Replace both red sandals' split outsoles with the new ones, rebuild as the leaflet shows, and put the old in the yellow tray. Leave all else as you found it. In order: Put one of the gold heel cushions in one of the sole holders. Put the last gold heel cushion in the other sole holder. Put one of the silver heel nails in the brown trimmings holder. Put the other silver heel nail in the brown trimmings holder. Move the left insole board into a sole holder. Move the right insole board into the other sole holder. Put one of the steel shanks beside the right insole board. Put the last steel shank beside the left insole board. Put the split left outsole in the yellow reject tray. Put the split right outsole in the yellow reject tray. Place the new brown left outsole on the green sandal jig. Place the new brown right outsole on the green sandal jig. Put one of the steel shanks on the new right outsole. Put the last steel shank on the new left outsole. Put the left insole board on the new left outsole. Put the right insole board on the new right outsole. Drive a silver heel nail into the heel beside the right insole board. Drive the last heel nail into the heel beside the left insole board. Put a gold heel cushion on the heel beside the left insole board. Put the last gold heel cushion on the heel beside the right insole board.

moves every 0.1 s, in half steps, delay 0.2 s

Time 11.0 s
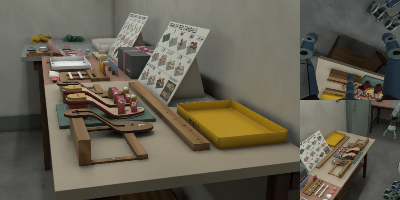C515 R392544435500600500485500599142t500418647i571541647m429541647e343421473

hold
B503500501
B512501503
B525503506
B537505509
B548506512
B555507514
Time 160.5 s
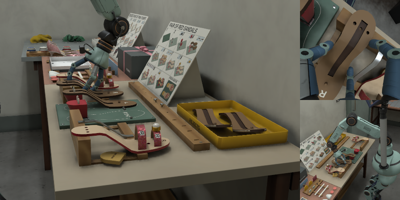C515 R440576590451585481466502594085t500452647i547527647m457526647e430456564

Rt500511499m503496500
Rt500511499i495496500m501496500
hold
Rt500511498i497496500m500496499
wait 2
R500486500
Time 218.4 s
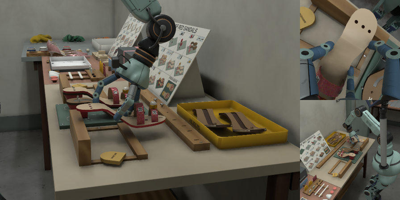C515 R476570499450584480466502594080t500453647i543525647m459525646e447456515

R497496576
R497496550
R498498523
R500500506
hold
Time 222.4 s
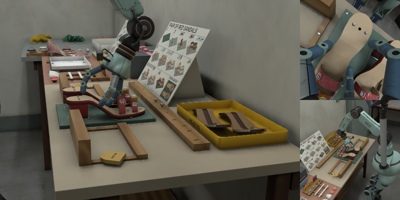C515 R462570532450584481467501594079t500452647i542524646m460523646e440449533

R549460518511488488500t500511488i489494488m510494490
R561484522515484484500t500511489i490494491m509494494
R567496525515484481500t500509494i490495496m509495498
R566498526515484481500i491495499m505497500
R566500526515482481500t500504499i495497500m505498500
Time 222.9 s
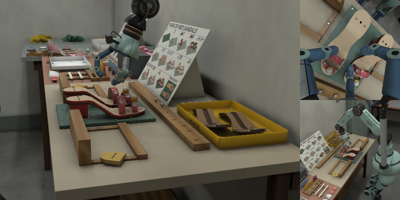C515 R474560537461591485457496590044t500468634i526515633m476514633e437444532

R566500524514482480500t500503500i495497500m504497500
R567500525514482480500t500505500
R567500525512482478500t500506500
R567504525512482478500
R564512525511482480500t500500499i499499499
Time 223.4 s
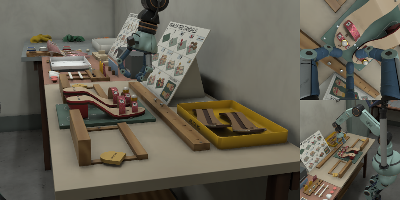C515 R493560544479598492441494581027t500476633i518510633m482510633e439447533

R560532524508484480500t500502498i494497497m506497497
R554552521507484481500t500502500i499500500m501500500
R537564513507488487500t500504498i495497497m506497497
R521566509504494493500t500501501i503501501m498502501
R509554503501498496500
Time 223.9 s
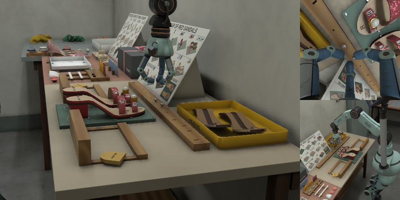C515 R508567550496600498430498571019t500480632i514508631m486508631e443453535

R504536501i503502502
R500518500m498501501
hold
hold
hold
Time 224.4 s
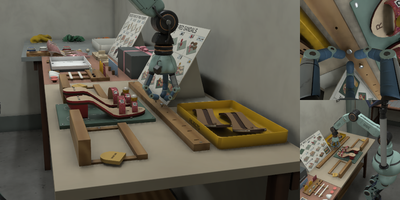C515 R512579552499600500428500569022t500481633i516509632m484509632e447461536

R500512500
R499522499
R499526499
R500524500
R500516500
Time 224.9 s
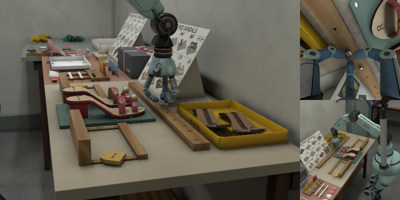C515 R511582551499600500428500569022t500480633i516510633m484509632e448463536

hold
hold
hold
Rt500506500i496497500m504497500
hold
Ri496497500m504497500
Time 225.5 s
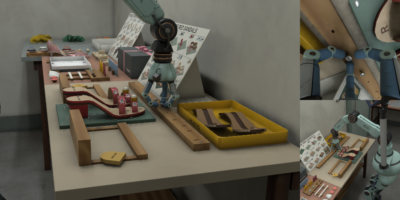C515 R511585551499600500428500569022t500481633i516510633m484509632e449464536

Rt500504500i495497500m504498500
Rt500502500i495498500m505498500
Rt500499500i499500500m501500500
Rt500502498i497498497m504498497
Rt500505496i493496494m507496494
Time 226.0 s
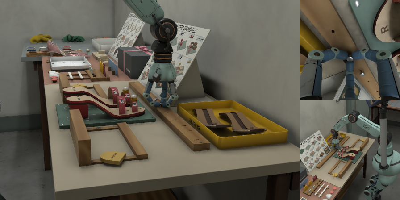C515 R511584551499600500428500569010t500487633i511506634m488507634e449464536

Rt500507495i491495492m509494492
Rt500506496i491496494m508495494
hold
Ri492496495
hold
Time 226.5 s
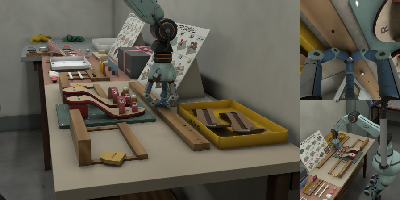C515 R511585551499600500428500569009t500487632i510506632m489506632e449464536

hold
R500484500
R500464500
R494440497500504500500
R486428495500508500500
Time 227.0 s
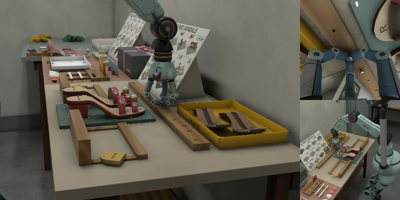C515 R511581551499600500428500569009t500487632i510506632m489506632e447462536

R461424486500516500500
R438434475500528500500
R421456467500538500500
R411480463500542503500
R404494462500546503500
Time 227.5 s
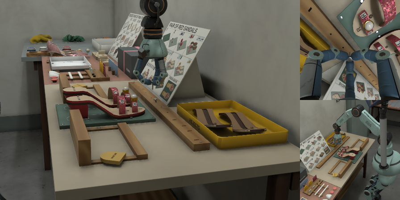C515 R499564546501600500443500582009t500487632i510506632m489506632e436443532

R404498462499546501500
R403500460499546501500
R403500460500546500500
R403500460501546501500
R404498462500544503500
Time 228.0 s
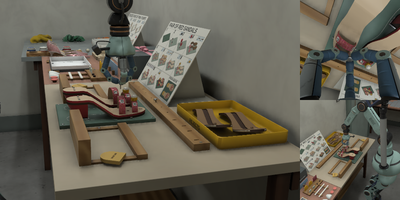C515 R476563537500600500478500598009t500487632i510506632m489506632e425432528

R407498462499544501500
R413500464499542501500
R436506475500530503500
R461512483500518503500
R484512493499508501500
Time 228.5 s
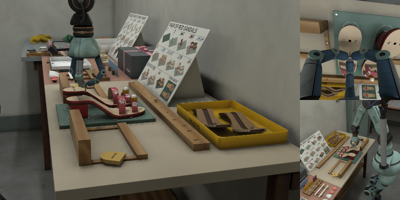C515 R450563526500600500520500598009t500487632i510506632m489506632e412422523

Ri493495495m507495495
R500500500
hold
R500500500
R501506501
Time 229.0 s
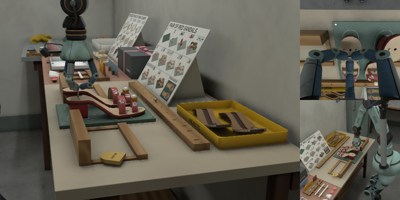C515 R448565525499600500524500597009t500487632i511505632m489506632e413423523

R501514501
R501514501
R500510500
R500506500
hold
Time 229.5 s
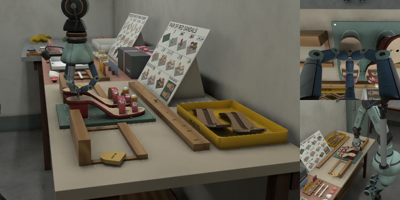C515 R448567525499600500524501597009t500487632i511505632m489506632e415424523

hold
hold
R500504500t500511492i485491487m515491488
R500510500t500519484i476486475m524486476
R500514500t500523480i473484468m527484469
R500514500t500522481i473485470m527484470
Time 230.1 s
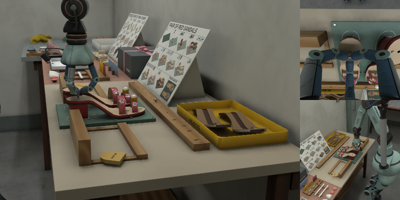C515 R448569525499600500524501597007t500488631i510505631m490505631e417425523

R500512500
R500512500i474485473
R500510500m527484471
hold
hold
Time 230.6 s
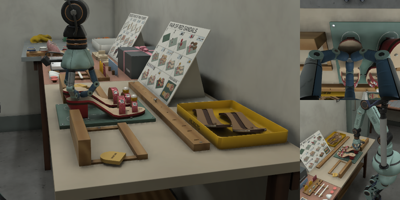C515 R448571525499600500524501597006t500489630i509505629m490505630e419427524

hold
Rt500517487i479488481m522487479
Rt500506496i491495495m509495494
Rt500499500i500500501m500500501
Rt500497500i502501500m498501500
Rt500495500i503502500m497502500
Rt500494500i505504500m494503500
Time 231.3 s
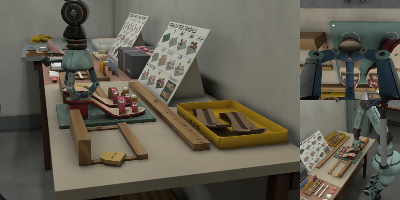C515 R448571526499600500524501597009t500487631i511505631m489506631e419427524

Rt500493501i506504501m494504501
Rt500494502i505503501m496503501
R500500500t500495503i502502502
hold
R500498500t500501501m500500501
